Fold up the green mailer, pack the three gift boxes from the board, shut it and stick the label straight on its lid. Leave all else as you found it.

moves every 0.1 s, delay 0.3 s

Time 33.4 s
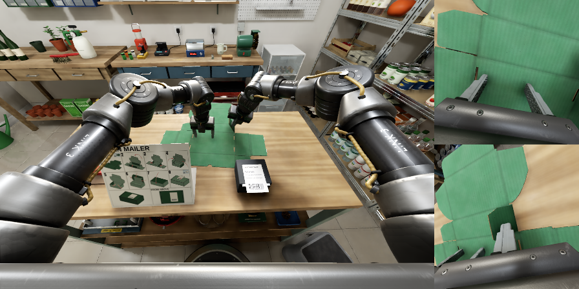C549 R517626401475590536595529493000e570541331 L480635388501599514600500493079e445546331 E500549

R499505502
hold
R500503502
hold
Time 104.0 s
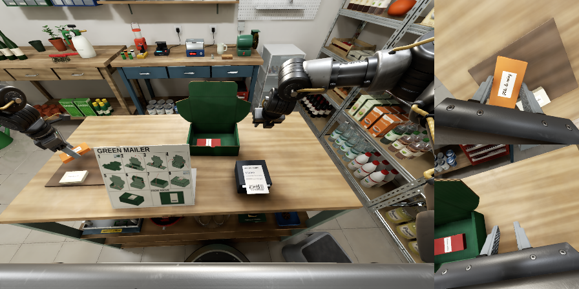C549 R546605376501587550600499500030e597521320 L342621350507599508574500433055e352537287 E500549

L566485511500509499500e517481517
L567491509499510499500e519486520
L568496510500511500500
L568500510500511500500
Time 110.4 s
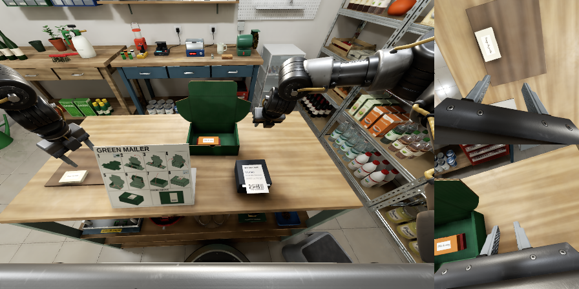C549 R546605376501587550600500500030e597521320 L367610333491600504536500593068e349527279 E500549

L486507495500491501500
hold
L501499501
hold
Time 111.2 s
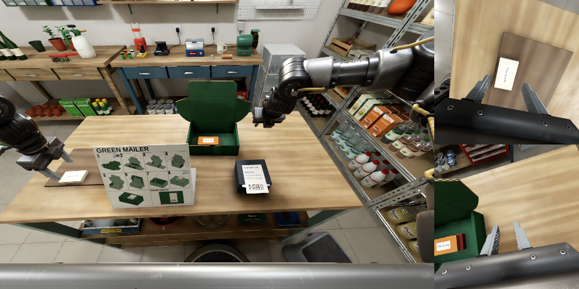C549 R546605376501587550600499500030e597521320 L348618326490599500493500600068e344535270 E500549

hold
hold
hold
L499513500
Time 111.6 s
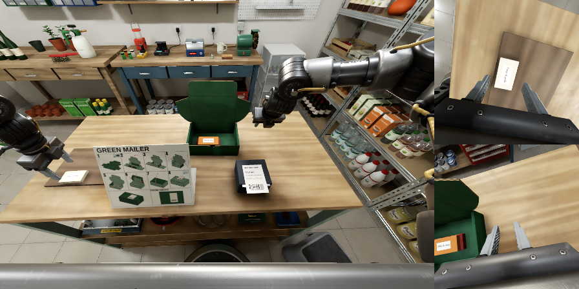C549 R546605376501587550600499500030e597521320 L348618326490599500493500600068e344535270 E500549

L499525500e501506505
L499527500e501506505
L499520501500501500500
L499515500
L500511500
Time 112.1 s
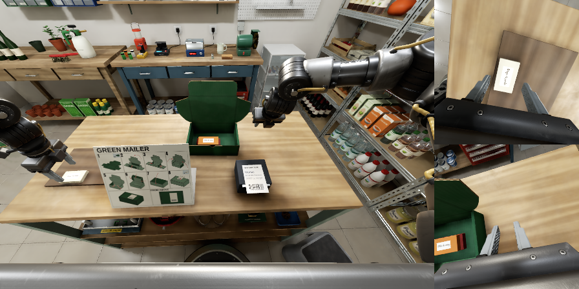C549 R546605376501587550600499500030e597521320 L348624326490599499493500600068e344536271 E500549

L501509499
L501507500
L500504500
hold
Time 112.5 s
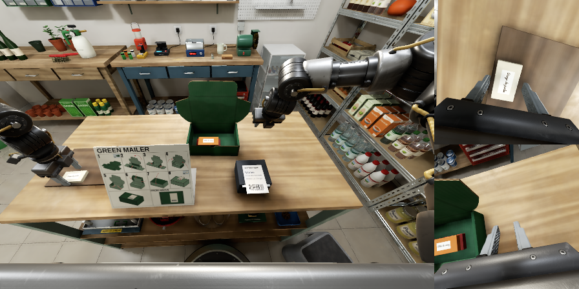C549 R546605376501587550600499500030e597521320 L348631326490599499494500600068e344539272 E500549

hold
L501500500500500500476
hold
L500500500
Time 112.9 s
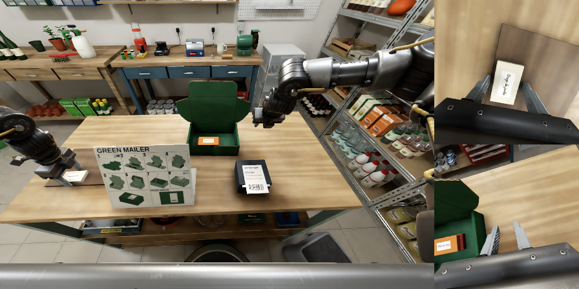C549 R546605376501587550600499500030e597521320 L348633326490599499494500600068e344539273 E500549

hold
hold
hold
L500500500500500500493
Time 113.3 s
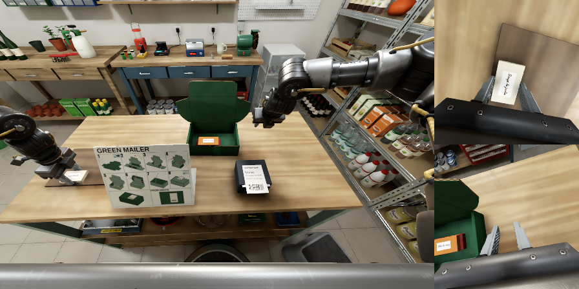C549 R546605376501587550600499500030e597521320 L348633326490599499494500600049e344539273 E500549

L500500500500500500504
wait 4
L500480500
L502460501
L514455508
L528462517e512478519
L543469527499501500500e520474532
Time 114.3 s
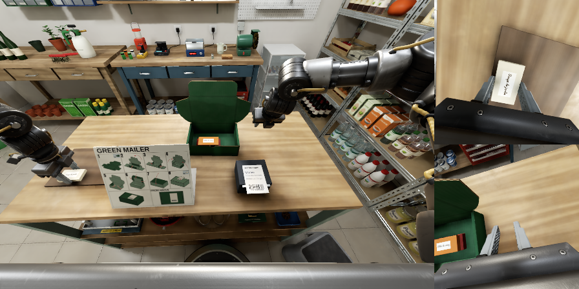C549 R546605376501587550600499500030e597521320 L348628326490599499494500600049e344539272 E500549

L551475533e527470539
L556480535500501500500e533471543
L557485534
L558491533
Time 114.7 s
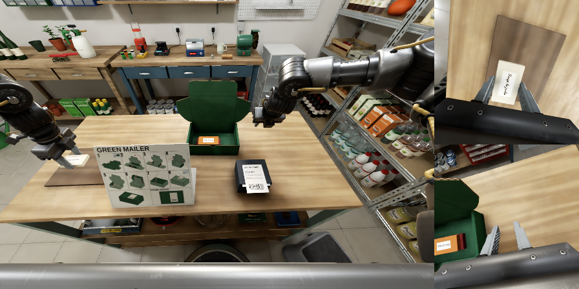C549 R546604376501587550600499500030e597521320 L361612335490599499494500600049e348530278 E500549

L559495534500501499500
L558498535e546491541
L559499536500501500500e553488539
L560499535e556491537
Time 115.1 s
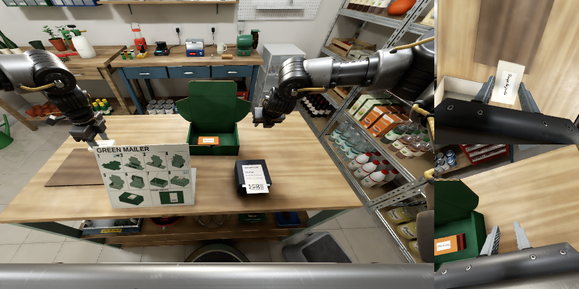C549 R546605376501587550600499500030e597521320 L382607347489599499495500600049e363521296 E500549

L561499531500501500500e554498532
L562500525e551503527
L564500519501501499500e551503523
L566500514501502500500
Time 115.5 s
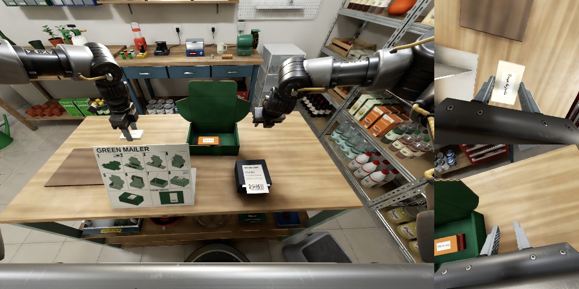C549 R546605376501587550600499500030e597521320 L406607362489599499496501600049e385517313 E500549

L567499510
L568500506500501500500
L568500505500501499500e559499507
L567503503e562500504
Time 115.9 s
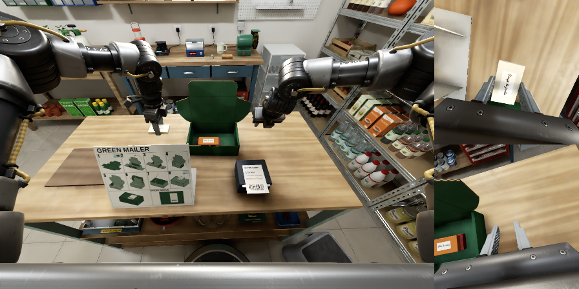C549 R546605376501587550600499500030e597521320 L437607371489599499498500600049e407518323 E500549

L567505502501501500500e562506501
L566509501501502500500
L561511500
L540507500
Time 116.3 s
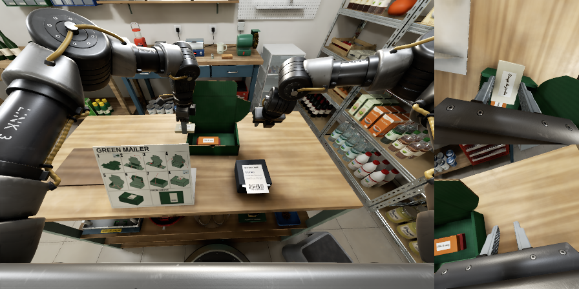C549 R546605376501587550600499500030e597521320 L465607373490599499499501600049e432519327 E500549

L516503500
hold
hold
L499500500
